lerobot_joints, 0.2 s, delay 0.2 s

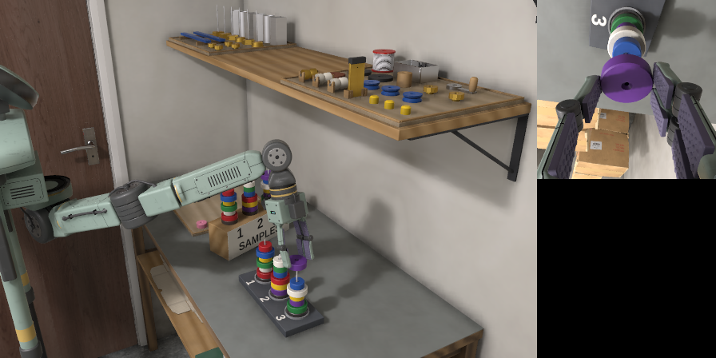R joints 64 109 -83 39 -96 100 -128, 723 -512 183, 6 -27 -96, 98 22 0, 48. Torso joints 576. Base. Camera 206 -1404 822, 41 82 -39, 89 -45 -2
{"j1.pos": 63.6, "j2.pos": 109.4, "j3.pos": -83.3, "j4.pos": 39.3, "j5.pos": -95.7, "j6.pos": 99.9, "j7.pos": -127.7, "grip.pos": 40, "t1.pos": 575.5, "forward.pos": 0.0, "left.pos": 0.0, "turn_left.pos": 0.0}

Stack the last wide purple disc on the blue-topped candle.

{"j1.pos": 64.0, "j2.pos": 109.0, "j3.pos": -83.4, "j4.pos": 40.2, "j5.pos": -95.9, "j6.pos": 99.2, "j7.pos": -127.3, "grip.pos": 32, "t1.pos": 575.5, "forward.pos": 0.0, "left.pos": 0.0, "turn_left.pos": 0.0}
